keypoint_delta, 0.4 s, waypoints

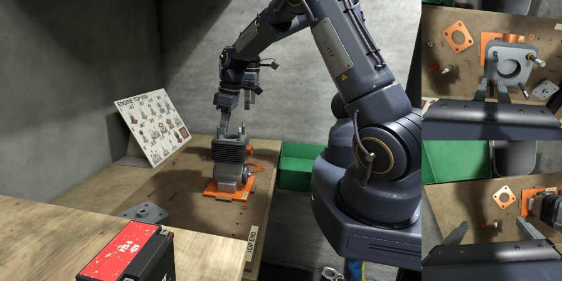R 150 191 1038, 0 100 0, -30 0 -95, 110. L 40 240 854, -14 99 4, -29 0 -96, 21. Base. Camera 1242, 0 31 95, 100 1 0

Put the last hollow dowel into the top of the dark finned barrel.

R501510485494499502504499500 L500478500 B500500500
